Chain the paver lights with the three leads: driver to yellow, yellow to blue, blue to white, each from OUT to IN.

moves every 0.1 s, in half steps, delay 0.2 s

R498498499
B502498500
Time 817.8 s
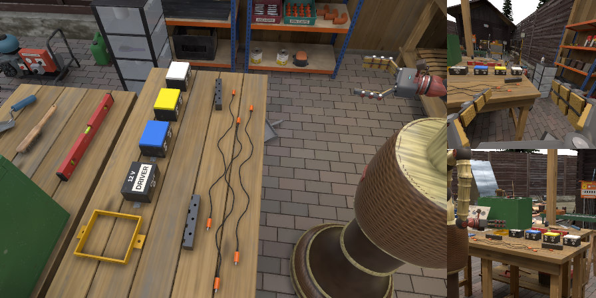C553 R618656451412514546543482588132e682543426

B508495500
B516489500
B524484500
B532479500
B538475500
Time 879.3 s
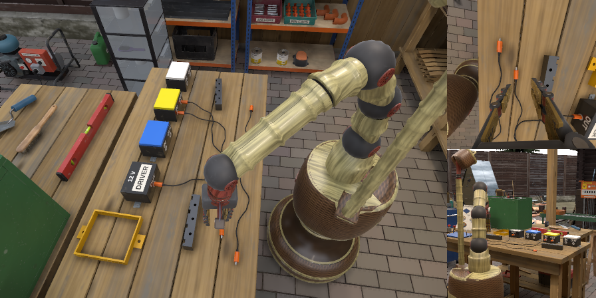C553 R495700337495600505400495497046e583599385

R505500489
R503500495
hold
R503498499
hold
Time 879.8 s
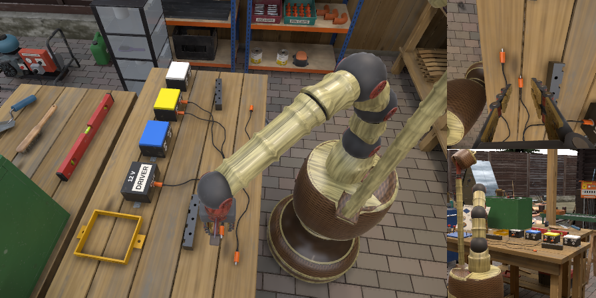C553 R497702331500600508400500503046e579601380

hold
R502496501500502500500
R504496502500500500500
R503496504500490500500
R503496504500478500500
R503496504500466500500
R503496504500462500500
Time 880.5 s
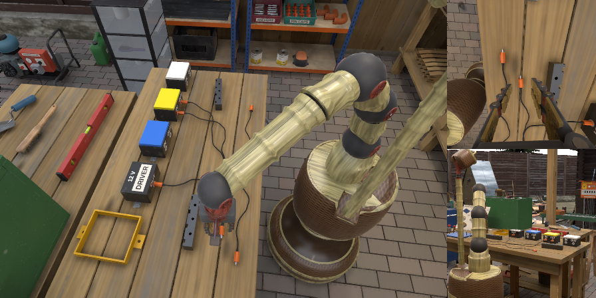C553 R497702331500600508400500501046e579601380

R504494504500460500500
R504494506500458500500
R504496506500458500500
R504496506500458500500
R504496506500460500500
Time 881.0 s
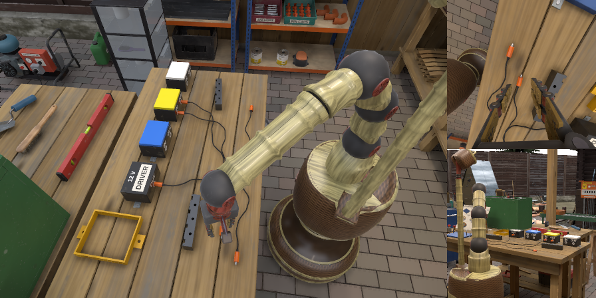C553 R497701332498600508405500469046e580600381

R504494506500460500500
R504496506500460500500
R504496506500458500500
R504496506500458500500
R504496506500458500500
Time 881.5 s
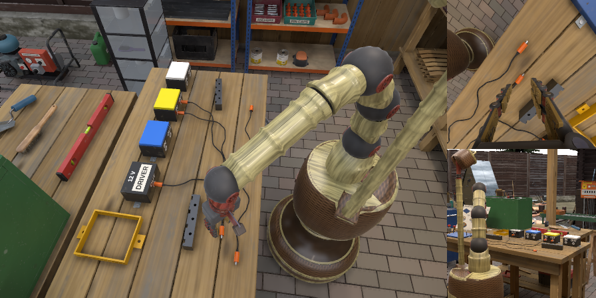C553 R497701333495600506424500435046e583599383

R505498507500460500500
R504498506500460500500
R504496506500460500500
R502496505500458500500
R504496506500458500500
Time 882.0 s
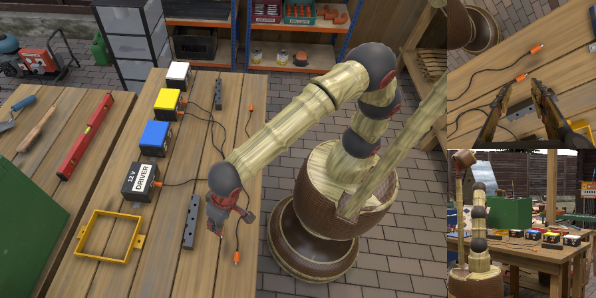C553 R497701335493600504449500414046e584598385

R503498504500460500500
R503496504500460500500
R503498504500460500500
R504496504500458500500
R504498504500458500500
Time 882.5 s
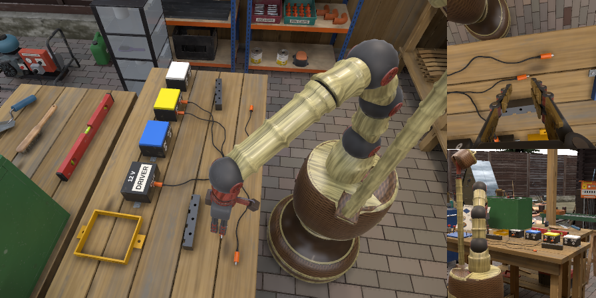C553 R497701336492600501482500402046e585597386

R503496504499460502500
R503496504500460500500
R504496502500460500500
R504498502500458500500
R504498502500458500500
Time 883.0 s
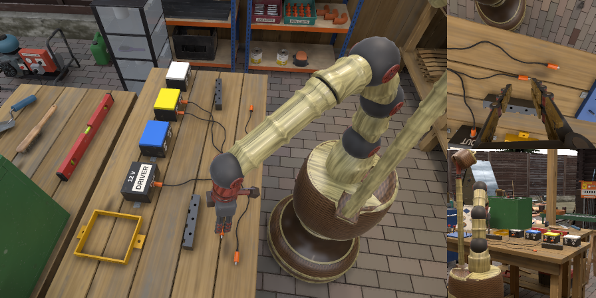C553 R498701337492600498522500402046e586597388

R503498504500458500500
R503498504500460500500
R503498504500460500500
R504496502500460500500
R504496502500460500500
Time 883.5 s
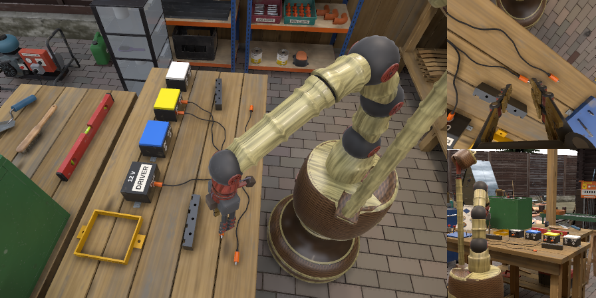C553 R498701337493600495555500416046e586597389

R504496502500458500500
R504498502500458500500
R502498501500460500500
R502498501500460500500
R502496501500458500500
